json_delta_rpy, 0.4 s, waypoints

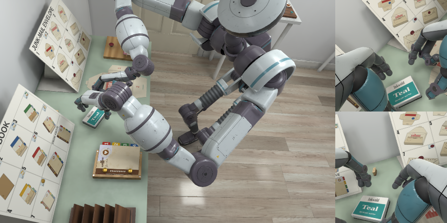R 709 -162 857, 58 39 -72, 56 -83 0, 57, tips 21 5 154, 21 111 155, 9 54 92. L 767 -98 883, -1 -6 -100, -59 80 -4, 86, tips 21 -5 153, 30 -111 154, 6 -111 154. Base. Camera 928 509 1773, -41 -42 -81, -84 52 15

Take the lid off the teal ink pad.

{"right": {"position": {"x": -0.2, "y": 0.2, "z": 0.1}, "rotation": {"roll": 0.0, "pitch": 0.1, "yaw": 0.1}, "thumb": {"thumb_x": -0.1, "thumb_y": 0.4, "thumb_z": -0.1}, "index": {"index_x": 0.0, "index_y": -0.2, "index_z": -0.1}, "middle": {"middle_x": 0.0, "middle_y": 0.0, "middle_z": 0.1}}, "left": {"position": {"x": 8.1, "y": -17.3, "z": -4.5}, "rotation": {"roll": 2.9, "pitch": -0.9, "yaw": -2.2}, "thumb": {"thumb_x": 0.2, "thumb_y": -0.4, "thumb_z": 0.0}, "index": {"index_x": 0.0, "index_y": -0.2, "index_z": -0.2}, "middle": {"middle_x": 0.0, "middle_y": -0.5, "middle_z": 0.0}}}
